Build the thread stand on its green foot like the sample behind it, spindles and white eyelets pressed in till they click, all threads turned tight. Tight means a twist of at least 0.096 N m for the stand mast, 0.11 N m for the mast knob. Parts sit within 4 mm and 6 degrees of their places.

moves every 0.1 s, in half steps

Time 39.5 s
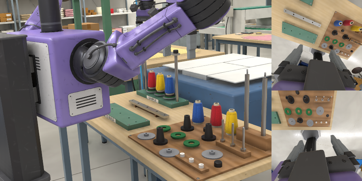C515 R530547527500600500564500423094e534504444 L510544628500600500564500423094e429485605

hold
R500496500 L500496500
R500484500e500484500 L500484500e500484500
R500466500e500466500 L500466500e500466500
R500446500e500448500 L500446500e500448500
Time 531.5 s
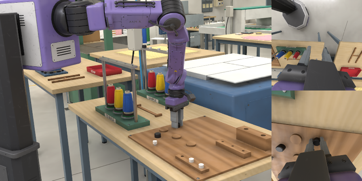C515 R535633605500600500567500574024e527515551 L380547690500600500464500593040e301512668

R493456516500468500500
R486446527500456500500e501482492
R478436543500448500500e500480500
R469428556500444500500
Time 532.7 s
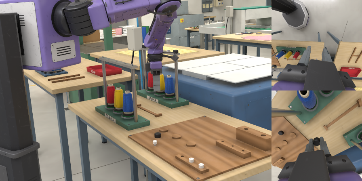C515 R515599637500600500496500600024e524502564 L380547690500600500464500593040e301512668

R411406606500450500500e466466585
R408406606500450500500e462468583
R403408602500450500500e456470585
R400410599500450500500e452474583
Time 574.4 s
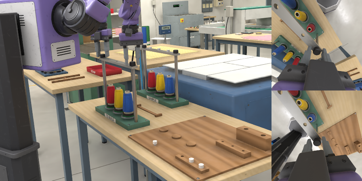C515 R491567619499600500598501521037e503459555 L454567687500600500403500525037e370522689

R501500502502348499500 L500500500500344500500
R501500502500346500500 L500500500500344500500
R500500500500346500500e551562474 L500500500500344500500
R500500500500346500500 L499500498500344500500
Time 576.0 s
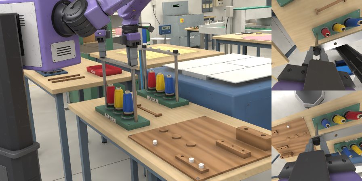C515 R492567619500600500462500593025e519480547 L454567687500600500494500400025e373534686

R498500501500586500500 L498500501500586500500e497484505
R498500501500624500500 L498500501500624500500
R498500501500642500500e470452514 L498500501500644500500
R498500501500650500500 L498500501501652502500
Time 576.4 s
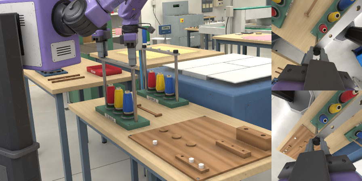C515 R492567619500600500519500598025e516474549 L454567686500600500440500420025e372531686

R498500501502654499500e461448519 L498500501500654500500
R500500503502654499500 L500500503500656500500
R498500504500656500500 L500500503500656500500
R498500504500654500500e444440530 L500500503500656500500
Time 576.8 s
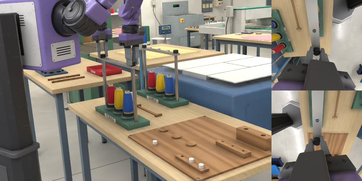C515 R492567619500600500583500556025e510466551 L454567686500600500401500486025e371526688

R498500504500656500500 L500500503500656500500
R498500504499654498500e433442534 L500500503500656500500
R500502503499656498500 L501500504500656500500
R500502503499656498500 L503500503500656500500e500472503
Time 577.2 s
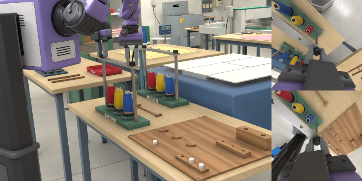C515 R491567619499600500598500481025e500458556 L453567686500600500421500561025e370520689

R500502503499656498500 L503500503500656500500
R501502504499654498500e420458542 L503500503502656499500
R501502504499654498500 L503500503502656499500
R503502503499654498500 L504500502500656500500
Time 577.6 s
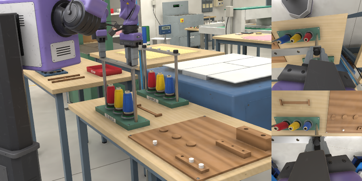C515 R491567619499600500556500417025e489451562 L453567686500600500487500599025e370516689

R501502502499654498500e417472544 L503500500500656500500
R501502502499654498500 L503500500500656500500
R501502502499656498500 L503500500500656500500
R501502502499656498500e422490543 L503500500500656500500e500478500
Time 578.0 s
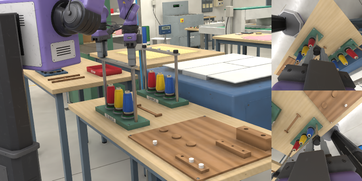C515 R491567619499600501481501402025e477447568 L453567687500600500562500579025e370511689

R501502502499654498500 L503500500499656498500
R503502500497654500500 L502500499499656498500
R502502499497654500500 L502500499500656500500
R502502499497654500500 L502500499500656500500
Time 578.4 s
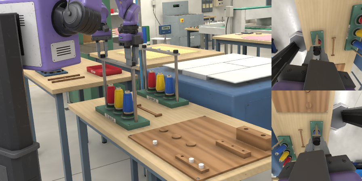C515 R491567619500600501417500444025e466447574 L453567687500600500599500512025e370508689

R500502500497654500500e431508538 L502500499500656500500
R500502500499654498500 L502500499500656500500
R500502500500646500500 L502500499500650500500e499486498
R499502498500610500500 L500500497500612500500
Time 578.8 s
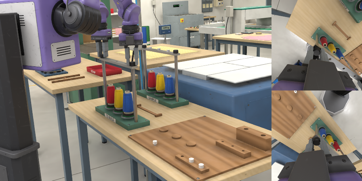C515 R492567619500600500402500518025e455448579 L454567687500600500579500438025e370504689

R499502498500568500500 L499500498500570500500
hold
hold
hold
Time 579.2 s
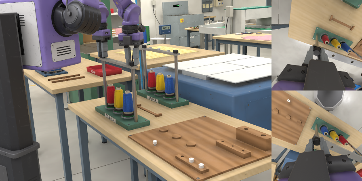C515 R492567619500600500408500538025e452449581 L454567687500600501564501423025e370504689

hold
hold
R499502498500498500512 L499500498498498501512
hold
L500500500
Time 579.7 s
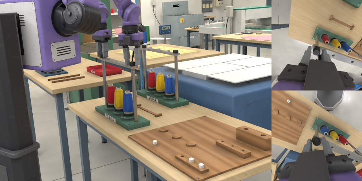C515 R491567619500600500408500539037e452449581 L454567687499600500564501423037e370504689

R500500500 L500500500499500498500
R500500500500490500500 L501500502499494498500
R500500500500454500500 L500500500500456500500
R500500500500412500500 L500500500500412500500
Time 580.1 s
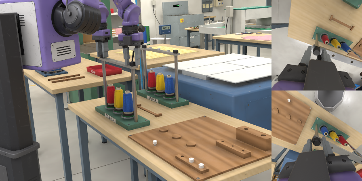C515 R491567619500600500406500534037e452449581 L454567687500600500567500426037e370504689

R500500500500376500500 L500500500500376500500
R500500500498356501500 L502500499500356500500
R500498500500350500500 L502500499500348500500
R500498500500346500500e574494461 L500500500500346500500e498526501
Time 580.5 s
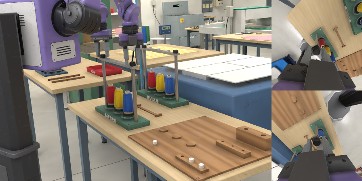C515 R491567619500600500405500470037e460447577 L454567687500600499598500482037e370506689

R500498500501346502500 L500498500500344500500
R500500500501346502500 L500498500500344500500
R500500500501346502500 L500500500500344500500
R501500502500346500500 L500500500500344500500
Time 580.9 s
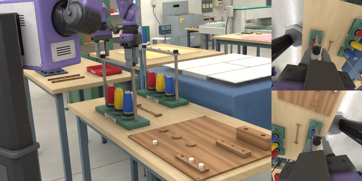C515 R491567619500600500454500411037e471447571 L454567687500600500582500557037e370509689

R500500500500346500500e577514461 L500500500500344500500e500530500
R500500500500346500500 L500500500500344500500
R500500500500346500500 L500500500500344500500
R503498500500346500500 L500500500501344502500
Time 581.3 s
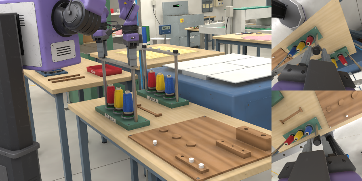C515 R491567619500600500531500405037e483449565 L454567687500600500517500599037e370514690

R501498502500346500500e584534457 L500500500501344502500
R501500502500346500500 L500500500500344500500e503536497
R500500500500346500500 L500500500500344500500
R501500502500346500500 L500500500500344500500
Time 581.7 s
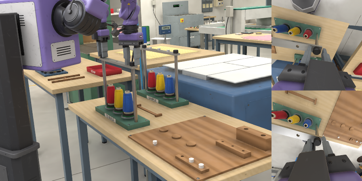C515 R491567619500600500589500455037e495454559 L454567687500600500442500581037e370518689

R501498502500346500500 L500500500500344500500
R500500500500346500500e571558463 L500500500500344500500
R500500500500346500500 L499500498500344500500
R500500500501346502500 L499500498500344500500
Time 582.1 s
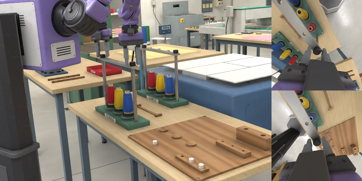C515 R491567619500600500595500531037e505462554 L454567687500600500401500516037e370523689

R502500499500346500500e558564470 L500500500500344500500
R503498500500346500500 L500500500500344500500
R501498502500346500500 L500500500500344500500e510538490
R501500502500346500500 L500500500500344500500
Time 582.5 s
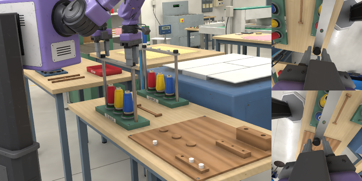C515 R492567619500600500545500589037e513471550 L454567687500600500419500441037e371528688

R500500500500346500500 L500500500500344500500
R500500500500354500500e530552483 L500500500498350501500
R500500500500390500500 L500500500498388501500
R500500500500432500500 L499500498500430500500
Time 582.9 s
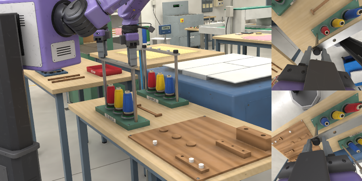C515 R491567619500600500473500596037e518479547 L454567687500600500482500402037e373533686

hold
R500500500500488500463 L500500500500488500463
hold
hold
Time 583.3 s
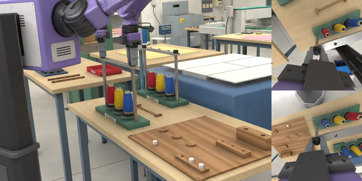C515 R492567619500600500459500591025e519480547 L454567687500600500496500400025e373534686

hold
R498500501501508502500 L498500501500508500500
R498500501501544502500 L500500500500546500500
R498500501500588500500 L498500501500588500500
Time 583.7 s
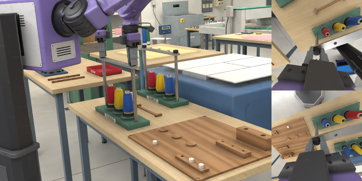C515 R492567619500600500467500595025e519480547 L454567687500600500487500401025e373534686

R498500501500624500500e477458513 L498500501500624500500
R498500501500644500500 L498500501500644500500
R497500503500652500500 L498500501500652500500e495468509
R497500503500654500500 L500500503500654500500
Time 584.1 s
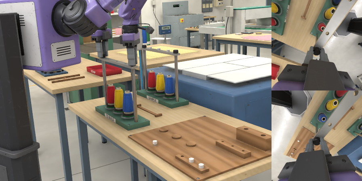C515 R492567619500600499536500593025e515473549 L454567686500600500426500433025e371529687

R497500503500656500500e456444523 L500500503500656500500
R498500504502656499500 L500500503500656500500
R498500504500656500500 L500500503500656500500
R498500504500656500500e440440531 L500500503500656500500
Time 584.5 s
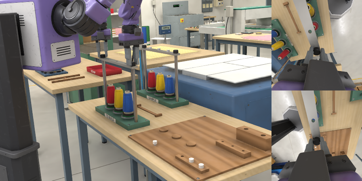C515 R492567619500600500591500541025e508464552 L454567686500600500400500506025e370524688

R499500506500656500500 L503500503500656500500
R499500506499656498500e429446537 L503500503500656500500
R499500506499656498500 L503500503500656500500
R501500504500656497500 L503500503500656500500
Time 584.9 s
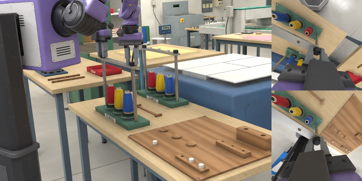C515 R491567619499600499594500465025e498456557 L453567686500600500434500575025e370519689

R501500504500656497500e419454543 L503500503500656500500
R501500504500658497500 L503500503500656500500e498472501
R503500503500658497500 L503500503500656500500
R503502503499656498500 L503500500502656499500
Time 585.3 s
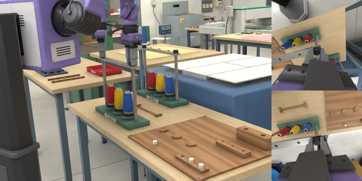C515 R491567619499600500540500409025e487450563 L453567687500600500507500600025e370514689

R503502503499656498500 L503500500502656499500
R503502503499654498500 L503500500500656500500
R504502502499654498500e422488543 L503500500500656500500e502478499
R503502500499654498500 L503500500500656500500
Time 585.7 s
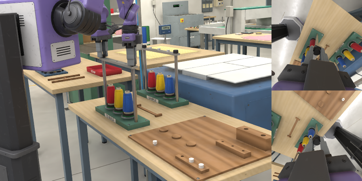C515 R491567619500600500465500406025e474447569 L453567687500600500575500566025e370510689

R503502500499656498500 L503500500500658500500
R503502500499658498500e428500538 L500500500500658500500
R500500500499656498500 L501500502500658500500
R501500502499658498500 L501500502500658500500
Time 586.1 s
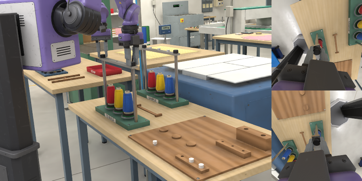C515 R491567619500600500409500459026e464447575 L454567687500600500600500494025e370507689

R500500500500658500500 L501500502500660500500
R500500500500650500500 L500500500500654500500
R500502500500612500500 L500500500500616500500
R500502500500570500500 Le500498500
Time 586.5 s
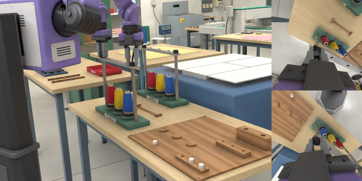C515 R492567619500600500404500527025e454449580 L454567687500600500571500430025e370503689

L500500500500534500500
hold
L500500500
hold
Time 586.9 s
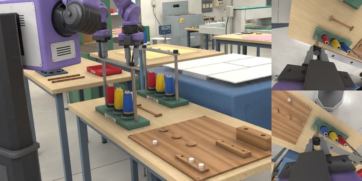C515 R492567619500600500406500535025e452449581 L454567687500600500565500424024e370504689

R499500498500502500516 L500500500500504500517
hold
hold
R500500500
R500500500500494500500 L499496498
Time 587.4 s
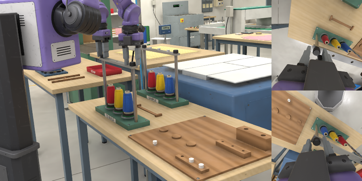C515 R491567619500600500407500536041e452449581 L454567687500600500564500423041e370504689

R500500500500460500500 L499482498500498500500
R500496500500426500500 L499464498500492500500
R500478500500420500500e529482466 L496458501500480500500
R502458499500436500500 L490460500500466500500
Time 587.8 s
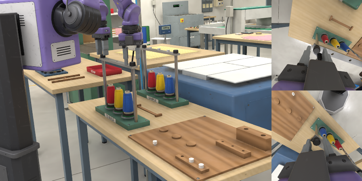C515 R491567619500600500401500511041e455448579 L454564687500600500566500425041e370502689

R504446492500450500500 L480466501500456500500
R506450482500454500500 L470468501500448500500
R510464471500450500500e529480440 L458468503500446500500
R517480461500446500500e573482422 L450468502500444500500
